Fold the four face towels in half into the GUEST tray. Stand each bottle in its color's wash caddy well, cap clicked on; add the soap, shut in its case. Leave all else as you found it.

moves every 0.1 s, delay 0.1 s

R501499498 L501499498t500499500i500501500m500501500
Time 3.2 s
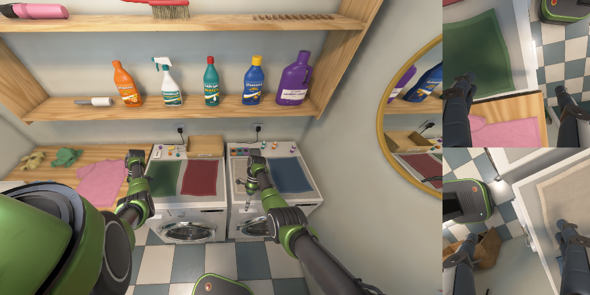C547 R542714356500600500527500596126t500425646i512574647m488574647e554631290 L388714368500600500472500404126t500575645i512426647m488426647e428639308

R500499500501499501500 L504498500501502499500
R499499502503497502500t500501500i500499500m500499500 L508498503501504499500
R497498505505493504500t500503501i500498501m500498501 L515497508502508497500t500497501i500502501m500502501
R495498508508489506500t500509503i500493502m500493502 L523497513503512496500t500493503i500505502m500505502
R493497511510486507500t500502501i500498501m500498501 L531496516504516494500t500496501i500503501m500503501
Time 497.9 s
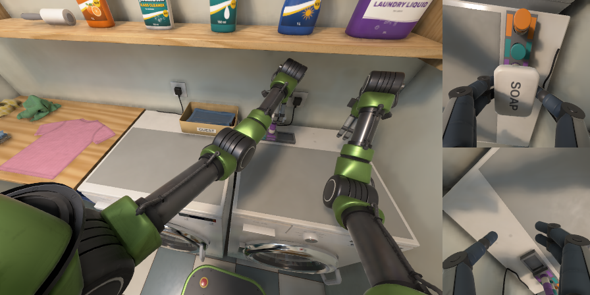C547 R634612377499600499434499425062t500460645i512539646m488539646e590608302 L569613405503600497515502599045t500531644i512469646m488469647e507584325

B505475487
hold
hold
hold
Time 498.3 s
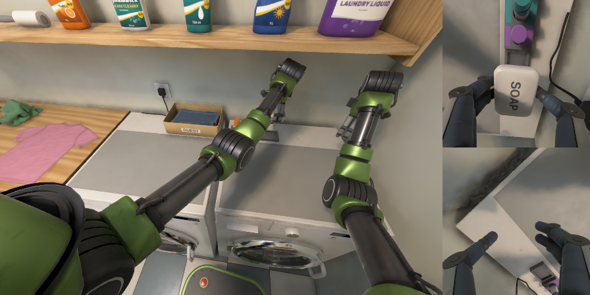C547 R629613380499600500435499424062t500460645i512539646m488539646e590609304 L564615408503600497514502599045t500531644i512469646m488469647e507586328

hold
hold
hold
hold
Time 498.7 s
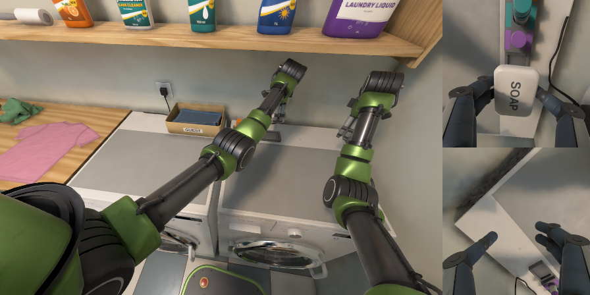C547 R629612378500600499434500424062t500460645i512539646m488539646e589608302 L564614406503600497515502599045t500531644i512469646m488469647e507585326

hold
hold
hold
hold
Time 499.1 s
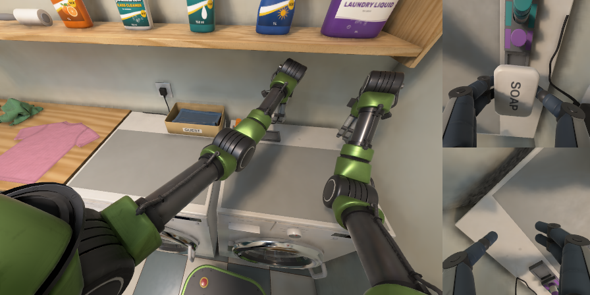C547 R628612378500600499435500424062t500460645i512539646m488539646e589608302 L563614406503600497515502599045t500531644i512469646m488469647e507585326

hold
hold
L498500499
L498502499
L498504498
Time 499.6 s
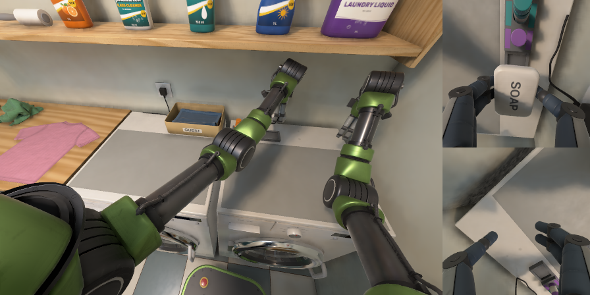C547 R628612378500600499435500424062t500460645i512539646m488539646e589608302 L563614406503600497515502599045t500531644i512469646m488469647e507585326

L498506498
L498508498
L498510498
L498512498
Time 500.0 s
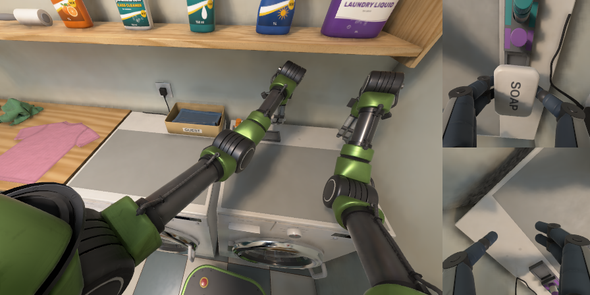C547 R628612378500600499435500424062t500460645i512539646m488539646e589608302 L563616406503600497515502599045t500531644i512469646m488469647e507586326

L498512499
L498512499
L498513499
L498513498
